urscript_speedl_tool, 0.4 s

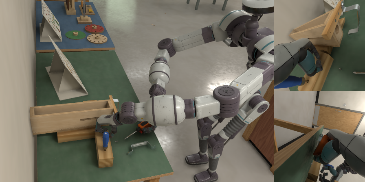R 168 1050 1060, -72 40 -56, 62 1 -79, 35, tips 27 31 154, 30 88 155, 5 85 154. L -42 1009 932, -5 100 -7, 90 1 -43, 0, tips 24 -46 134, 27 -71 136, 9 -54 92. Base. Camera 1888, 8 60 80, 99 -13 0

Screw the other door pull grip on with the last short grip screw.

speedl(in_tool([0.000, 0.000, 0.000, 0.00, 0.00, 0.00]), a=5) # right
rq_move(211) # right
set_thumb([0.000, 0.000, 0.000]) # right
set_index([0.000, 0.000, 0.000]) # right
set_middle([0.000, 0.000, 0.000]) # right
speedl(in_tool([0.000, 0.000, 0.009, 0.00, 0.00, 0.00]), a=5) # left
rq_move(255) # left
set_thumb([0.000, 0.000, 0.000]) # left
set_index([0.000, 0.000, 0.000]) # left
set_middle([0.000, 0.000, 0.000]) # left
set_base([0.000, 0.000, 0.000])
